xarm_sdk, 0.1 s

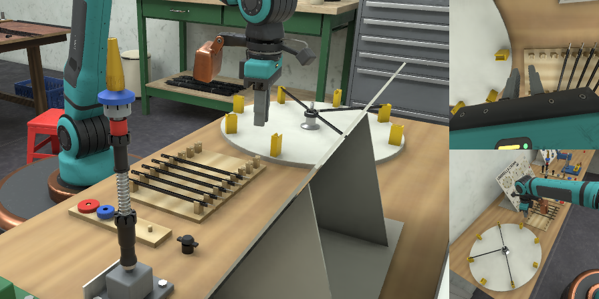R 762 38 100, 0 1 -100, 47 -88 -1, 18. Camera 1351 -613 403, -67 63 -39, 68 73 2
arm.set_servo_cartesian([762.2, 38.2, 100.3, -179.6, 0.0, 28.3])
arm.set_gripper_position(139)

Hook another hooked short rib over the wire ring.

arm.set_servo_cartesian([770.0, -37.6, 92.0, -180.0, 0.4, 19.3])
